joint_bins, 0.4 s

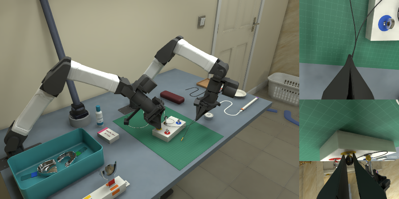R joints 65 42 75 20 100 9, 329 215 42, 45 55 -70, -78 62 -1, 13. L joints -22 35 77 79 84 67, 414 382 49, -14 -17 -98, -99 2 14, 0. Camera 904 -356 617, -65 59 -48, 67 74 0

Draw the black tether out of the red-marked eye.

128 128 128 128 128 128 11 144 108 177 90 121 193 0
